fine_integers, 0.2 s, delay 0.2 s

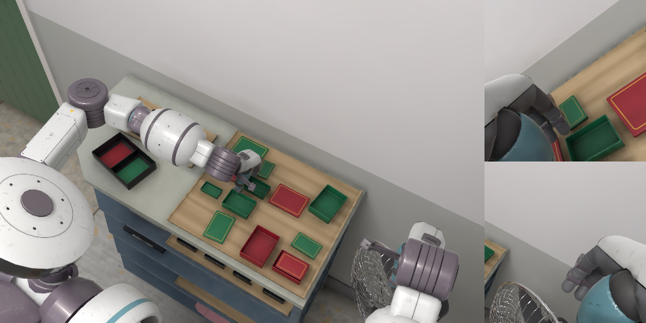R 565 -591 1317, 0 0 -100, 100 0 0, 76, tips 22 10 153, 30 107 155, 6 106 155. L 730 -61 937, 0 3 -100, -99 -10 -1, 60, tips 22 -19 153, 30 -99 155, 6 -99 154. Base. Camera 6 -549 2267, 47 33 -81, 61 -79 3
56501,-59069,131747,22195,22194,61,7588,2152,1006,15332,2971,10650,15470,595,10617,15452,73034,-6095,93715,-23095,20893,338,5971,2160,-1889,15315,2969,-9883,15463,564,-9917,15419,0,0,0

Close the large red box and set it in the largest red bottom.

56503,-59076,131742,22197,22192,26,7604,2168,966,15332,2971,10630,15498,592,10594,15449,76527,914,93592,-23109,20870,329,6301,2143,-1651,15326,2969,-9990,15473,613,-9987,15415,-1,-2,1
